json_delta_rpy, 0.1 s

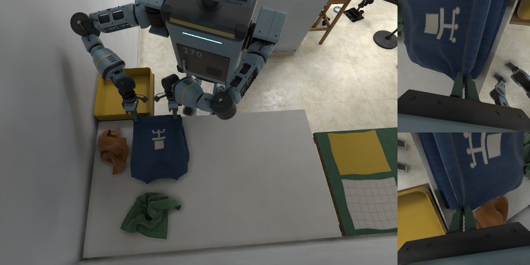R 413 -277 121, 40 18 -90, 83 35 44, 6. L 326 -76 120, 40 17 -90, -83 -34 -44, 7. Base. Camera 732 197 1114, -34 -11 -94, -33 94 1

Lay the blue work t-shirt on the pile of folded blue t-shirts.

{"right": {"position": {"x": -3.0, "y": -1.2, "z": -4.1}, "rotation": {"roll": 0.5, "pitch": -0.3, "yaw": 0.4}, "grip": 0.04}, "left": {"position": {"x": -2.3, "y": -1.0, "z": -4.3}, "grip": 0.04}}
